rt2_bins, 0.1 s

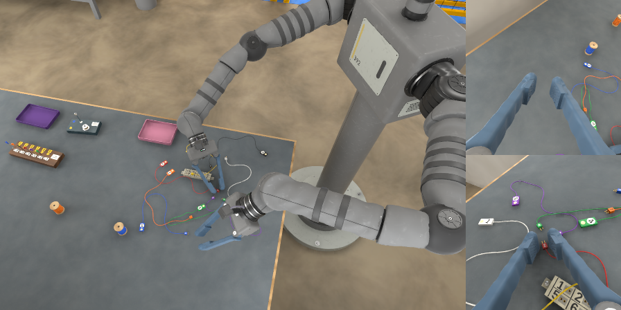R 638 99 19, -11 86 -51, 99 13 0, 15. L 731 318 186, 77 0 -64, 0 -100 0, 22. Camera 730 610 1016, -16 -52 -84, -95 31 -2

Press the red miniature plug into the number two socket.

0 128 128 128 129 128 128 240 128 128 128 128 128 128 210
